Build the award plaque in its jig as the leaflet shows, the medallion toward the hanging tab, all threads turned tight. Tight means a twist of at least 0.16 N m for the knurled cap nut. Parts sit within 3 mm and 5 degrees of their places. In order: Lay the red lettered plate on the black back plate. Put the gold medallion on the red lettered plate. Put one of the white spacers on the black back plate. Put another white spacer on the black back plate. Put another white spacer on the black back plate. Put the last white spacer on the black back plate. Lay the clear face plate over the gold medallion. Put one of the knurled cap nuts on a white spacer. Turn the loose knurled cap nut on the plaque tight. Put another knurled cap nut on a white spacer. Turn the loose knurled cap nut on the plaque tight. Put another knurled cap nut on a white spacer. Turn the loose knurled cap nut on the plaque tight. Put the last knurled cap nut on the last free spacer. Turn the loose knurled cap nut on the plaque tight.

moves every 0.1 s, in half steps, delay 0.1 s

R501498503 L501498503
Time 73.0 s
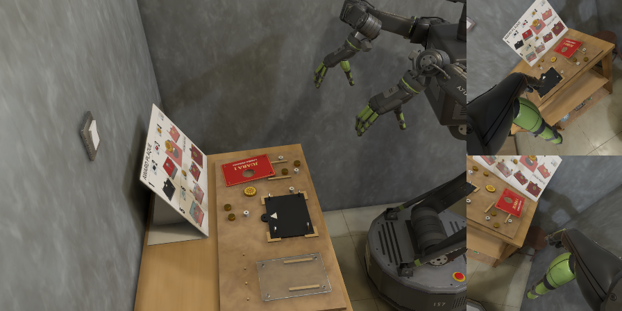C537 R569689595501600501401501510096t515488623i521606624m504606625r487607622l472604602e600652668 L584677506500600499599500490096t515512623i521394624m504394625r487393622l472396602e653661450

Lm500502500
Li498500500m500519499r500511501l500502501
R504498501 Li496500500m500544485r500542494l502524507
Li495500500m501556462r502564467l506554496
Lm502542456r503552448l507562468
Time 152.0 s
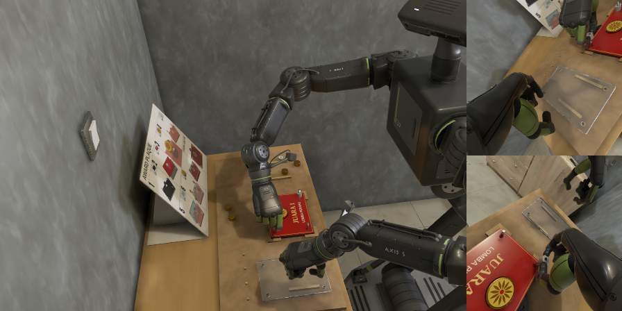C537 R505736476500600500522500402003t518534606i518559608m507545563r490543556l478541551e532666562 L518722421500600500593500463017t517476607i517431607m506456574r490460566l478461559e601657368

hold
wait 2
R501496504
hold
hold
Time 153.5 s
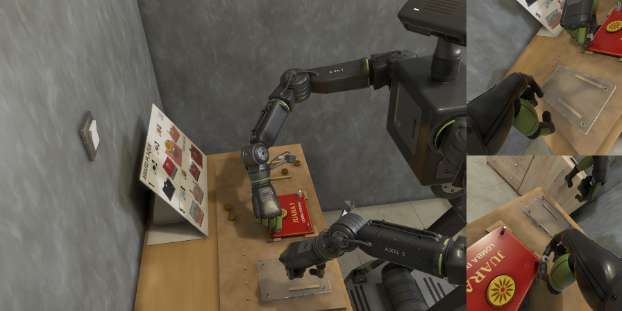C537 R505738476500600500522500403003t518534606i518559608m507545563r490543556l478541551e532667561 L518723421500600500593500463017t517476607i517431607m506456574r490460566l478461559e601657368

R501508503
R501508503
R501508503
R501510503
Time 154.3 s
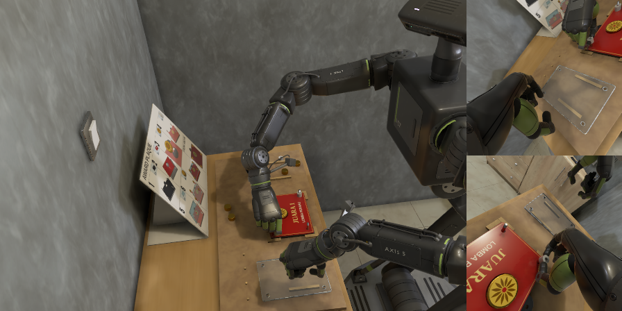C537 R505741476500600500522500403003t518534606i518559608m507545563r490543556l478541551e532669561 L518723421500600500593500463017t517476607i517431607m506456574r490460566l478461559e601657368

hold
hold
hold
hold
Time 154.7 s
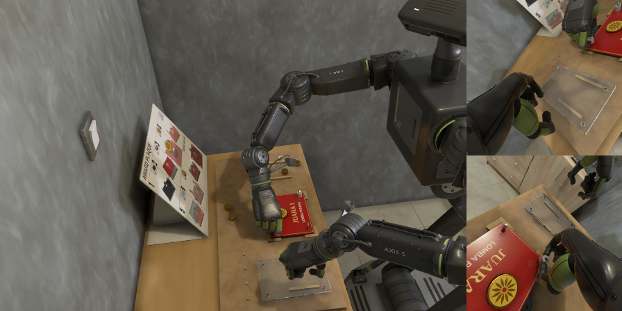C537 R505741476500600500522500403003t518534606i518559608m507545563r490543556l478541551e532669561 L518723421500600500593500463017t517476607i517431607m506456574r490460566l478461559e601657368

hold
R502498501
R502502501
R502506501
R502510501
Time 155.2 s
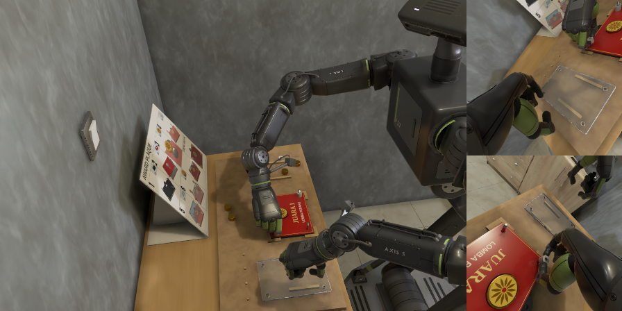C537 R504741476500600500522500402003t518534606i518559607m507545563r490543556l478541551e532670561 L518722421500600500593500463017t517476607i517431607m506456574r490460566l478461559e601657368

R504514501
R501510503
R501508503
R501508503
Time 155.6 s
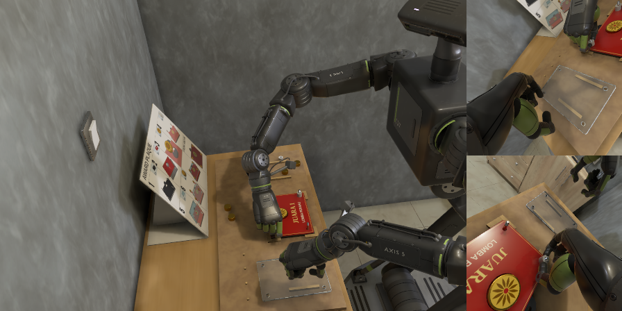C537 R505744476500600500522500403003t518534606i518559608m507545563r490543556l478541551e533672560 L518723421500600500593500463017t517476607i517431607m506456574r490460566l478461559e601657368

hold
R502502501
hold
R501502503
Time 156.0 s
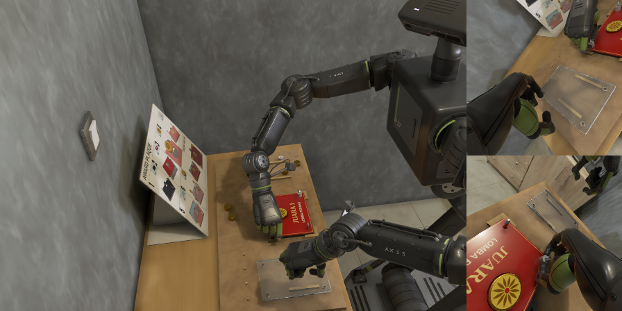C537 R505745476500600500522500403003t518533606i518559607m507545563r490543556l478541551e533672560 L519722421500600500593500463017t517476607i517431607m506456574r490460566l478461559e601657368

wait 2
Rt500502499i501496498
Rt500501500i500499500
Rt500498500i500502500
Rt500496500i499504500
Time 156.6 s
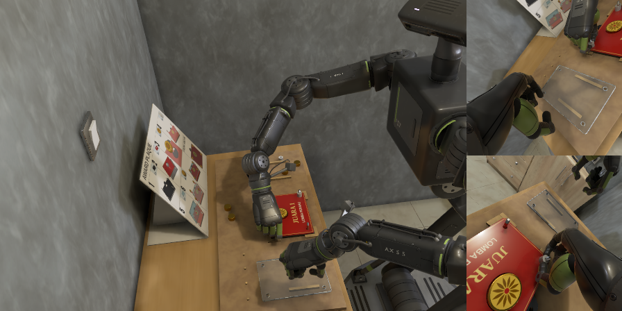C537 R504745476500600500522500403004t518533606i518559607m507545563r490543556l478541551e533672560 L518723421500600500593500463017t517476607i517431607m506456574r490460566l478461559e601657368

Rt500493500i499507500m500500501r500500501l500500501
Rt499492501i499508500m500499505r500498504l500500503
Rt499496500m500498507r500499503l500499503
Ri499504500m500498508r500498506l501498505
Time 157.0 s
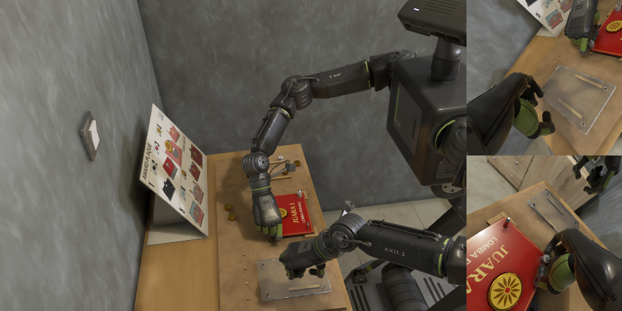C537 R504745476500600500522500403015t518526606i517567607m507544566r490542558l478541553e533673560 L518723421500600500593500463017t517476607i517431607m506456574r490460566l478461559e601657368

Ri500501500m500500506l500499503
R502496501m499501504r500500504l500500503
R502492501r500500502l500500502
R503482503m500500502r500500502
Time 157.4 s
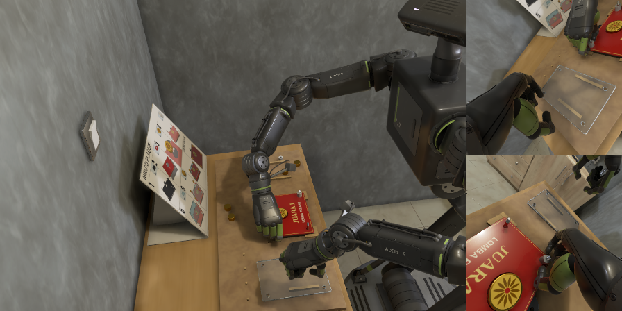C537 R504745476500600500522500403016t517525606i517569607m506543573r490541563l478540557e533672560 L518723421500600500593500463017t517476607i517431607m506456574r490460566l478461559e601657368

R503466503500504500500m500500501r500500502l500500501
R503448505500514500500r500500502l500500501
R504440520500526500500e498442537
R509456557500538500500e506432567 Le497502501
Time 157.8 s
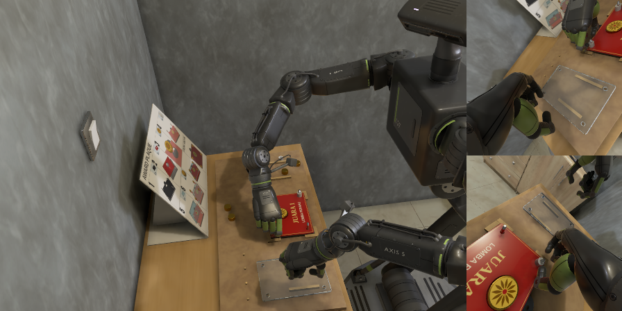C537 R505737477500600500515500401016t517525606i517569607m506543574r490541566l478540558e532664565 L518723421500600500593500463017t517476607i517431607m506456574r490460566l478461559e601657368

R513478588500546500500e516428585
R517492604498550499500l501499501
R516496606498550499500
R518498607501550498500e538452577
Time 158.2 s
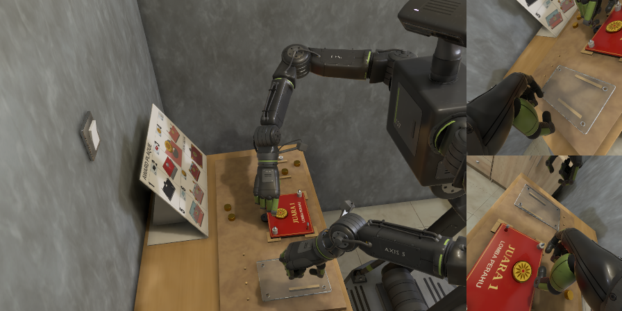C537 R507733496499600500480500402016t517525606i517569607m506543574r490541566l479539559e537648584 L518723421500600500593500463017t517476607i517431607m506456574r490460566l478461559e601657368

R519498605501552498500e547496595
R519500605499552497500e558534607
R516500606500552500500e565538599
R515500608502552501500
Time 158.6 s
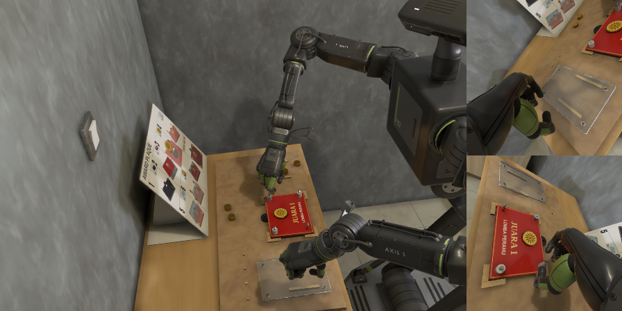C537 R511733519500600500445500417016t517525606i517569607m506543574r490541566l479539560e550651606 L518723421500600500593500463017t517476607i517431607m506456574r490460566l478461559e601657368

R514498607500552500500
R516500606500550500500
R517498604500550500500
R516500606501550498500
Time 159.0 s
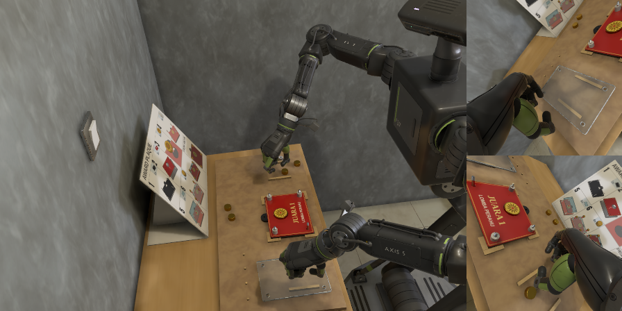C537 R514733542500600500417500444016t517525606i517569607m506543574r490541566l479539560e568657622 L519722421500600500593500463017t517476607i517431607m506456574r490460566l478461559e601657368

R515504604501550498500e573510541
R514522593500550500500e555510526
R511536575502548501500
R509542551502538501500
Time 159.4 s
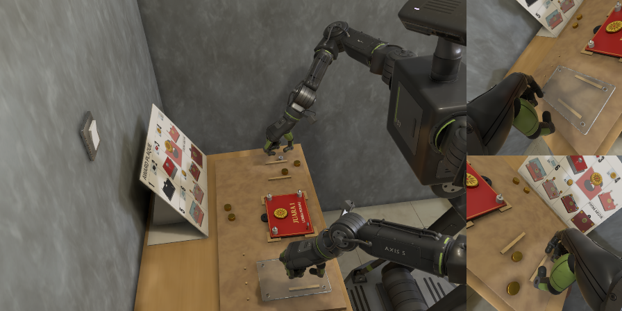C537 R517736563500600499402500480016t517525606i517569607m506543574r490541566l479539560e580660629 L519723421500600500593500463017t517476607i517431607m506456574r490460566l478461559e601657368

R503536528500526500500
R502520513
R501504503
hold
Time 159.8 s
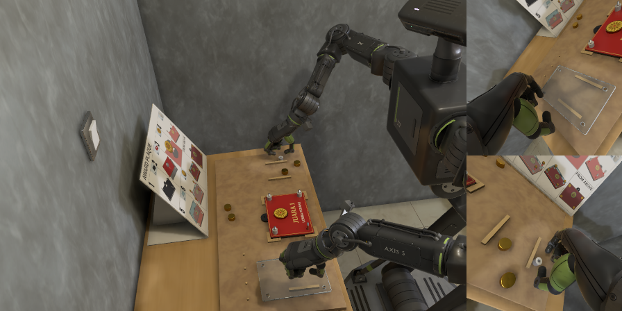C537 R517742569500600500400500496016t517525606i517569607m506543574r490541566l479539560e580662629 L518723421500600500593500463017t517476607i517431607m506456574r490460566l478461559e601657368

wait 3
R503498499
hold
R503498499
hold
hold
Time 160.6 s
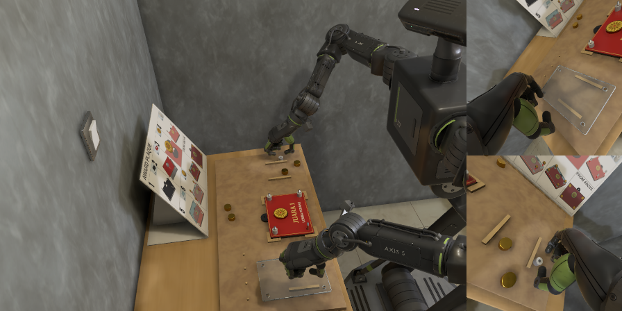C537 R517742569500600500400500495016t517525606i517569607m506543574r490541566l479539560e580662629 L518723421500600500593500463017t517476607i517431607m506456574r490460566l478461559e601657368

hold
R503502499
R503506497
R504508495
R503508497
R502510501500502500500
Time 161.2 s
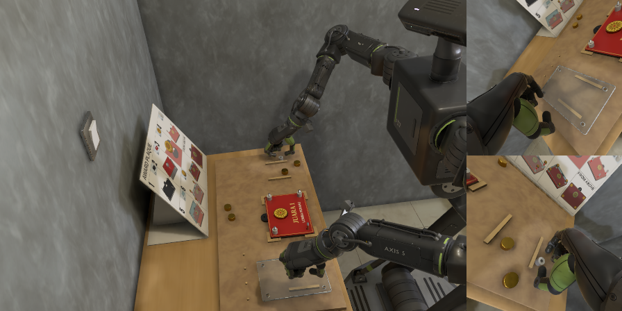C537 R518744568500600500400500495016t517525606i517569607m506543574r490541566l479539560e579662628 L518723421500600500593500463017t517476607i517431607m506456574r490460566l478461559e601657368

R502510501
R502508501
R502508501
R502506501
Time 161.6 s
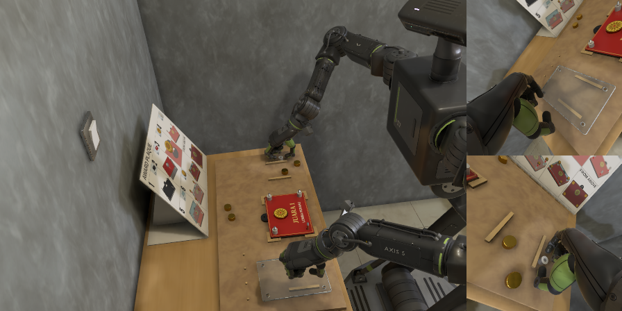C537 R518746568500600500400500496016t517525606i517569607m506543574r490541566l479539560e578663628 L518723421500600500593500463017t517476607i517431607m506456574r490460566l478461559e601657368

R502504501
R502504501
R503504499
R503502499
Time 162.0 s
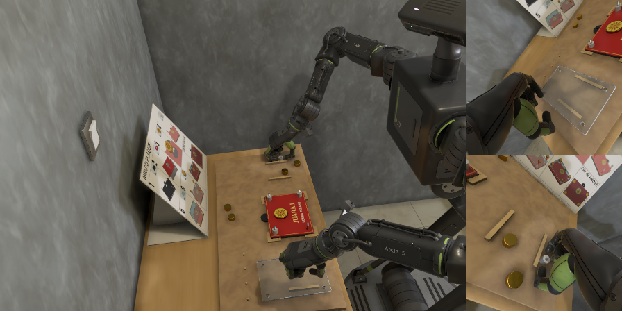C537 R518748568500600500400500496016t517525606i517569607m506543574r490541566l479539560e578664627 L518723421500600500593500463017t517476607i517431607m506456574r490460566l478461559e601657368

R502502501
R502504501i500499501
R502498501t500500501
hold
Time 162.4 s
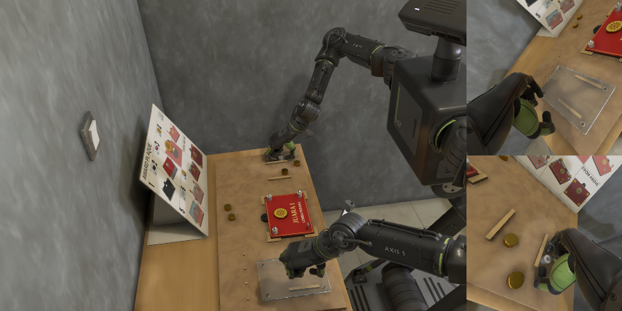C537 R518748568500600500400500496015t517525606i517569608m506543574r490541566l479539560e577664627 L519722421500600500593500463017t517476607i517431607m506456574r490460566l478461559e601657368

hold
Ri499500500
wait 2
R501496503t501509500i501490501
R501494503500498500500t500503499i500498499
